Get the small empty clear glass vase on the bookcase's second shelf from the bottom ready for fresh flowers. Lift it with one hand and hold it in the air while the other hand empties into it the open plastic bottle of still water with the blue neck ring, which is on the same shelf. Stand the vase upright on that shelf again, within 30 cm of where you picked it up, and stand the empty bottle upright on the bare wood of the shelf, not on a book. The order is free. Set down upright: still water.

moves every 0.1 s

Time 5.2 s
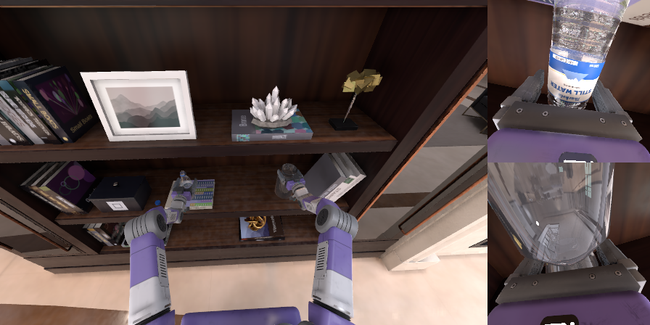C542 R563681434473500596404500473086e575631321 L418690421503500600400500503083e425632316

R500500500500500500460
R500501500500500499490
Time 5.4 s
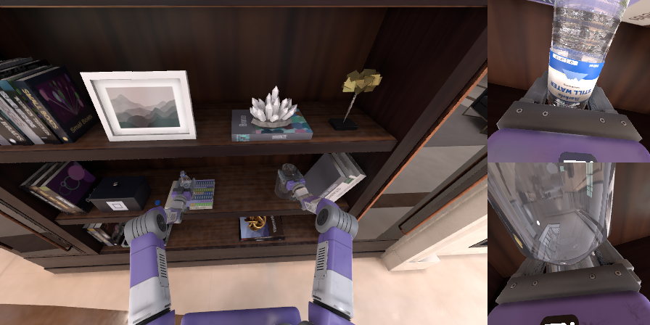C542 R563681434474500596404500474085e575631321 L418690421503500600400500503067e425632316

R500501500500500499490
R500500500500500500490
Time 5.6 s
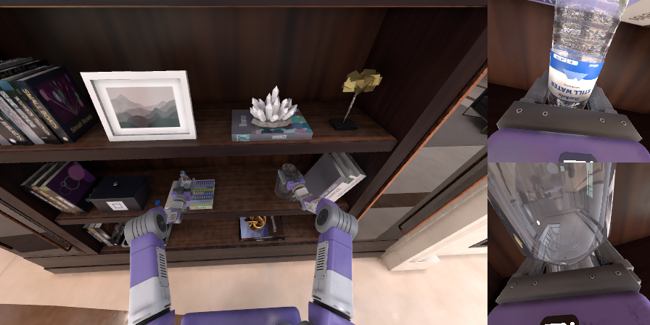C542 R563681434474500596404500474085e575631321 L418690421503500600400500503066e425632316

R500497500 L500497500500500500493
R499491500 L500492500500500500504
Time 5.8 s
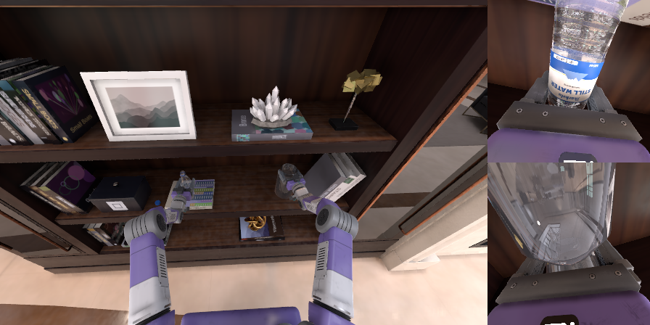C542 R563681433474500596404500474085e575631321 L418690420503500600400500503066e425632315

R499482500 L500482500
R500471500 L500473500
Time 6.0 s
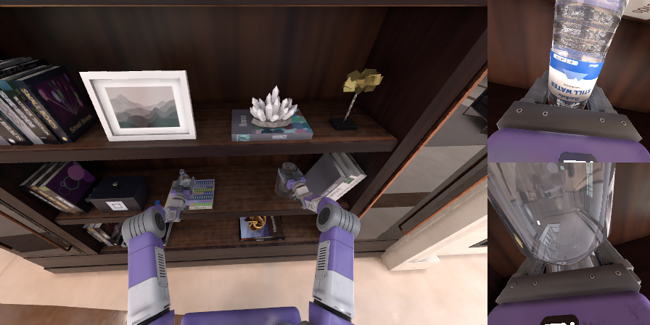C543 R563677433474501596404500474085e575629320 L418686420503500600400500503066e425629314

R500471499 L500473499
R500476499 L500479499
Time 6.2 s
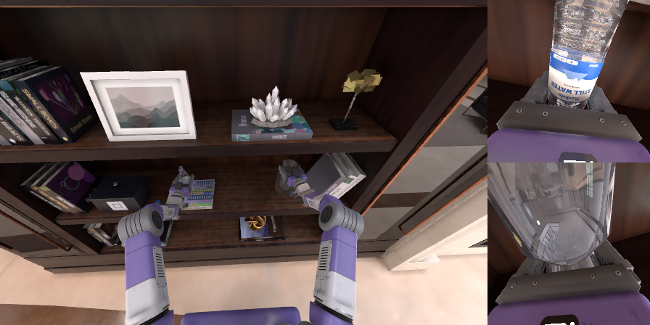C542 R563672433474501596404500474085e575624319 L418680421503500600400500503066e425624314

R500485500 L500487500
R500492500
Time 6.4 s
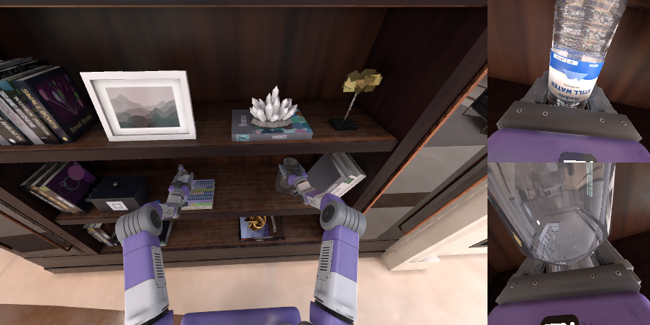C543 R563670433474501596404500474085e575622318 L418678420503500600400500503066e425622313

hold
hold
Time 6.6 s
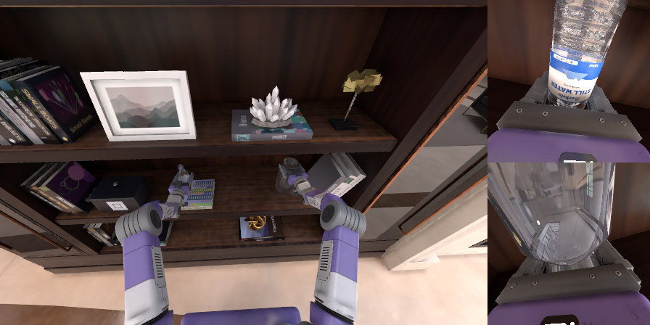C543 R563670433474500596404500474085e575622318 L418678421503500600400500503066e425622313

hold
hold
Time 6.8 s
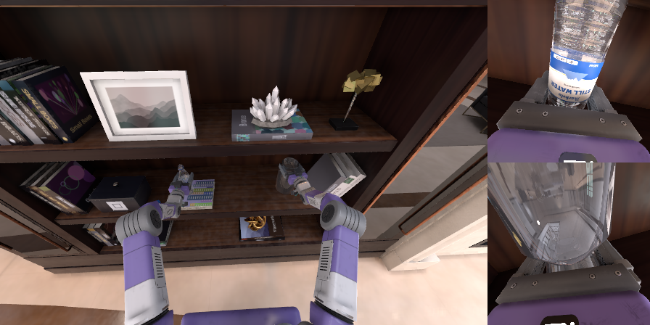C543 R563670433474500596404500474085e575622318 L418678420503500600400500503066e425622313

hold
hold
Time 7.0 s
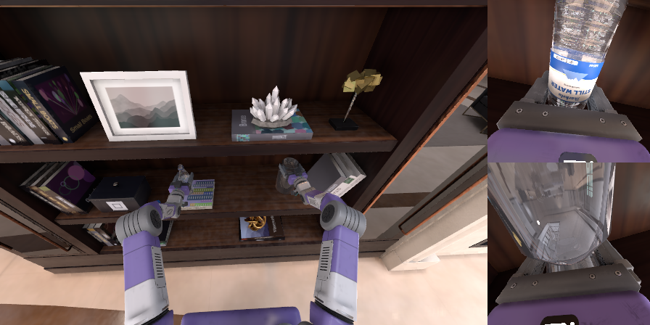C543 R563670433474500596404500474085e575622318 L418678420503500600400500503066e425622313

L500499499
R500497499
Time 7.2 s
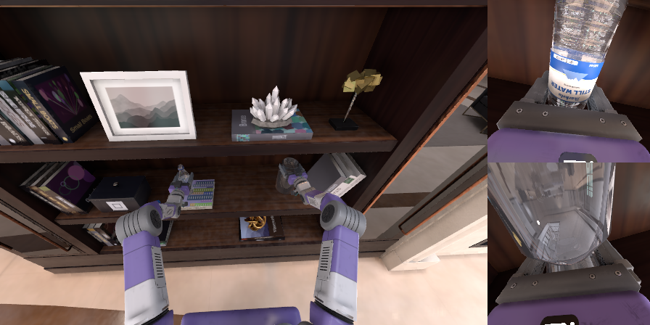C543 R563670433474500596404500474085e575622318 L418678420503500600400500503066e425622313

hold
hold
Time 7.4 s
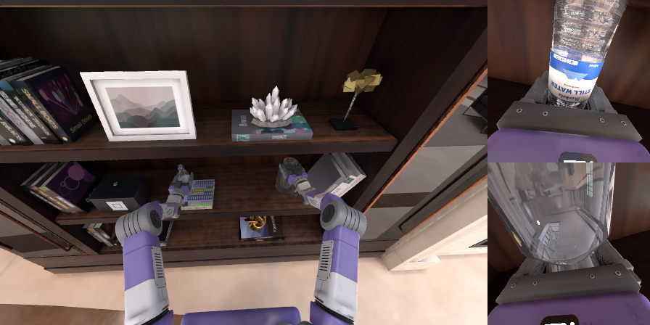C543 R563669433474500596404500474085e575621318 L418678420503500600400500503066e425622313

hold
R494498498500499500500 L509496501500502502500
